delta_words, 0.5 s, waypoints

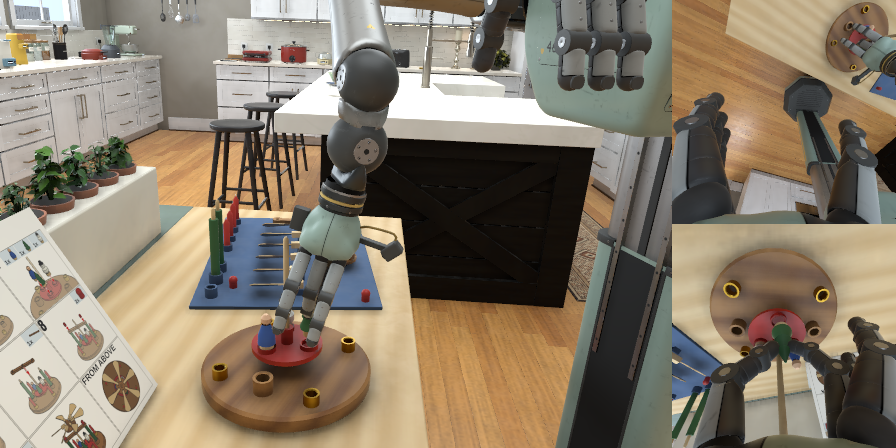R -21 361 670, -23 97 -2, -21 -7 -98, 7, tips 0 -14 143, 23 78 145, 0 11 145, -23 77 145. L 154 15 436, 0 100 0, -27 0 96, 126, tips 0 76 145, 23 -74 147, 0 -74 147, -23 -74 147. Base. Camera 493, 1 34 94, 100 -3 0

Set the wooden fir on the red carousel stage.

R left 1 down 3 away 1 tipaway 0 close 7t500525487i500500500m500463476r500501500 L right 0 tipaway 0 B500500500
